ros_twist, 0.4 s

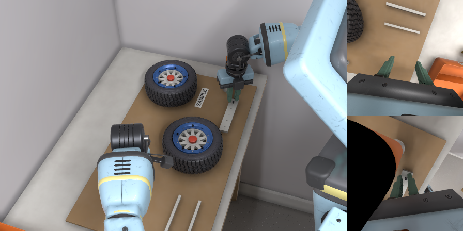R 559 -279 40, 1 1 -100, -63 -78 -1, 14. L 515 245 148, 0 0 -100, -33 94 1, 57. Base. Camera 43 627 1078, 45 -51 -74, -78 -63 -4

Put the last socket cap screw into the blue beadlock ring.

right_twist: {linear: {x: 0.001, y: 0.001, z: -0.012}, angular: {x: 0.00, y: 0.00, z: 0.00}}
right_gripper: {position: 0.014}
left_twist: {linear: {x: 0.000, y: 0.000, z: 0.000}, angular: {x: 0.00, y: 0.00, z: 0.00}}
left_gripper: {position: 0.057}
cmd_vel: {linear: {x: 0.000, y: 0.000}, angular: {z: 0.000}}
